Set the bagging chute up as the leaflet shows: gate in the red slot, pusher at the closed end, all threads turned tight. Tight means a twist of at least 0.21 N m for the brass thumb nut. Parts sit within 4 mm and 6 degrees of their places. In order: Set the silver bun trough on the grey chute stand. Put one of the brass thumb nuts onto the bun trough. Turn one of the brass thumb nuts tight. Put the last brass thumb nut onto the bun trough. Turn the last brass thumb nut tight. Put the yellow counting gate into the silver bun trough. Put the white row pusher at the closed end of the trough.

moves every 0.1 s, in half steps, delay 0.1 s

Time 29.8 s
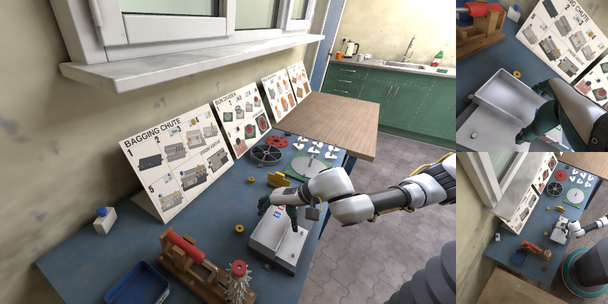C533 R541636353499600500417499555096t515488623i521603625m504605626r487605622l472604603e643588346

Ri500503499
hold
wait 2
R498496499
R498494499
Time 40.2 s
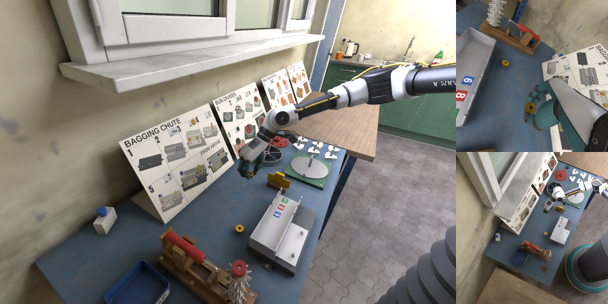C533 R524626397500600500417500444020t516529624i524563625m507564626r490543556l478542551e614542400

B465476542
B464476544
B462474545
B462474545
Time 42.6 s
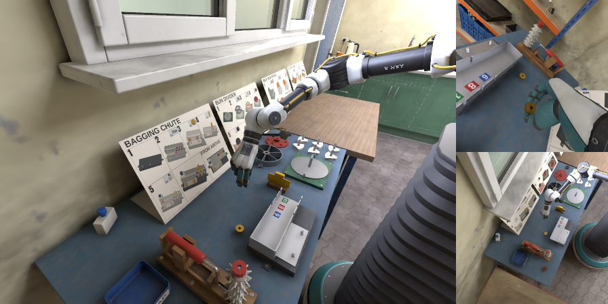C533 R519626387500600500455500411020t516529624i524563625m507564626r490543556l478542551e595541434

R528494445500466500500
R539492421500450500500
R545492411500442500500
R549494404500438500500
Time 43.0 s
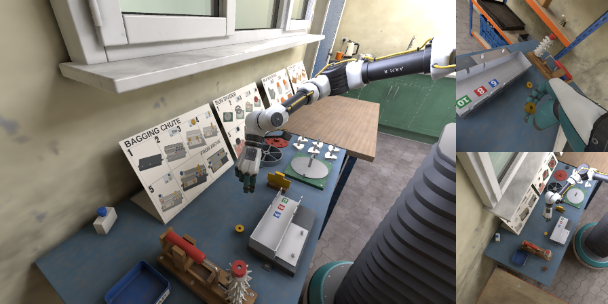C533 R523626378500600500475500403020t516529624i524563625m507564626r490543556l478542551e596548431

R549494404500438500500
R547494403500438500500
R546494405501438498500
R549494404501438498500
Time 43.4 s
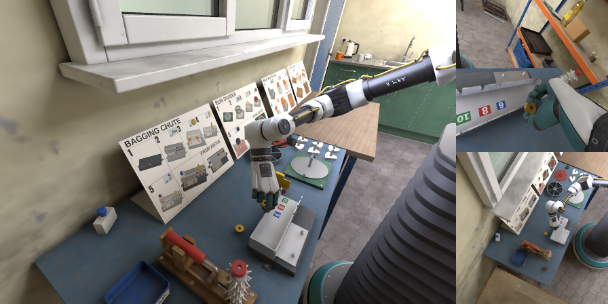C533 R533625358499600500520500402020t516529624i524563625m507564626r490543556l478542551e596564417

R549494404501438498500
R547498407500440500500
R542502416500446500500
R533508436501458498500
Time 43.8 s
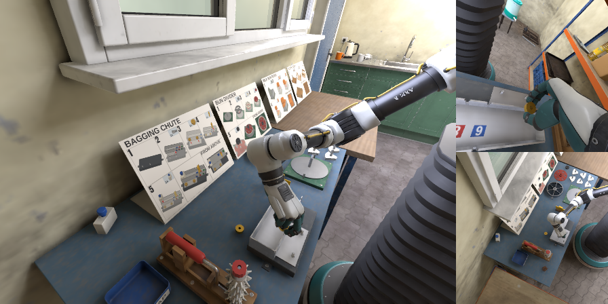C533 R543625338500600500561500421020t516529624i524563625m507564626r490543556l478542551e595577393

R521512462503476499500
R512510482502488501500
R508504493500494500500
hold
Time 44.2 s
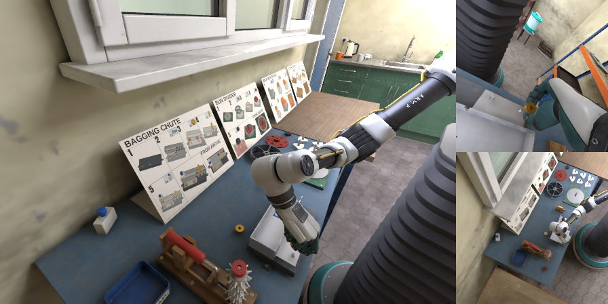C533 R548628328500600500577500436020t516529624i524563625m507564626r490543556l478542551e597580377

R503498499t502516495m499491496
hold
hold
hold
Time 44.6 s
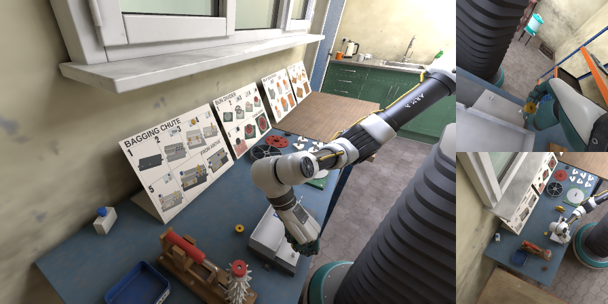C533 R548628328500600500577500437020t517529624i524563625m506564625r490543556l478542551e597580376

hold
hold
R503498502
Rt499516495m500492497
hold
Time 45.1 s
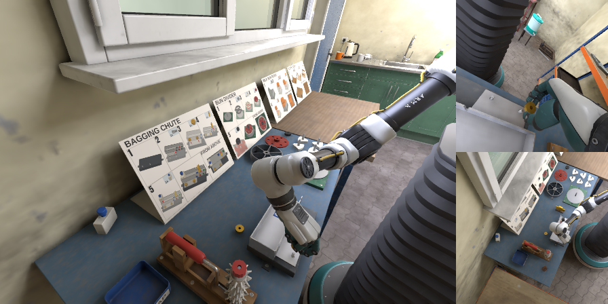C533 R549628328501600500577500437020t517529624i524563625m506564625r490543556l478542551e597580377

hold
hold
hold
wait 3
R503510499
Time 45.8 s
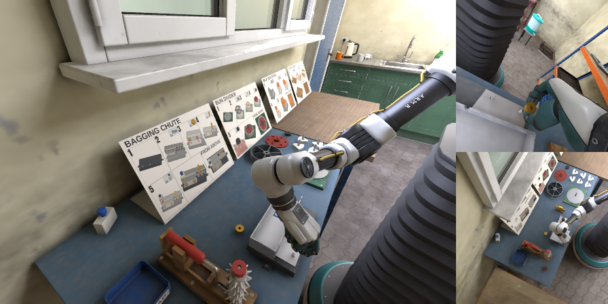C533 R549628328500600500577500437020t516529624i524563625m506564625r490543556l478542551e597580377

R503524499
R503528499
R503524499
R503520499
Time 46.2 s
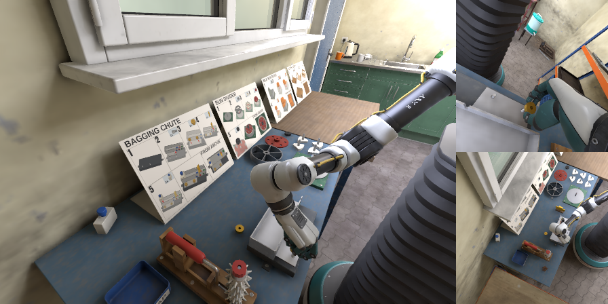C533 R549633328501600500577499437020t516529624i524563625m506564625r490543556l478542551e597580375

R504514500
R502508501
R502504501
R503500499
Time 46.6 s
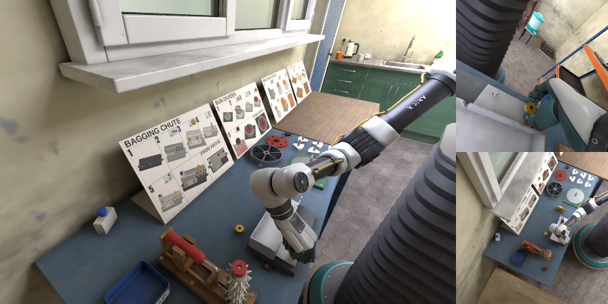C533 R549637328501600500577500437020t516529624i524563625m506564625r490543556l478542551e598581374

hold
hold
R503496499501546503500t500518495i499492498m500490496
R503496499501592503500
